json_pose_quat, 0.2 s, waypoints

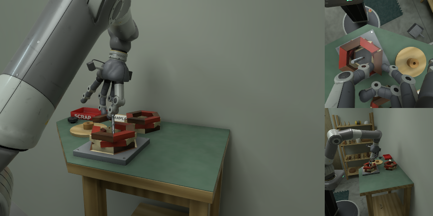R 504 202 110, -26 5 -97, 18 98 0, 19, tips 0 -25 176, 30 126 155, 0 17 178, -30 -25 119. Camera -18 -447 336, 76 60 -25, 62 -78 1
{"arm": {"position": [0.504, 0.202, 0.110], "rotation": [0.131, -0.090, -0.987, -0.011], "gripper": 0.019, "thumb": [0.000, -0.025, 0.176], "index": [0.030, 0.126, 0.155], "middle": [0.000, 0.017, 0.178], "ring": [-0.030, -0.025, 0.119]}}

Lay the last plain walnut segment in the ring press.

{"arm": {"position": [0.504, 0.201, 0.106], "rotation": [0.131, -0.099, -0.986, -0.012], "gripper": 0.004, "thumb": [0.000, -0.016, 0.172], "index": [0.030, 0.127, 0.156], "middle": [0.000, 0.004, 0.173]}}
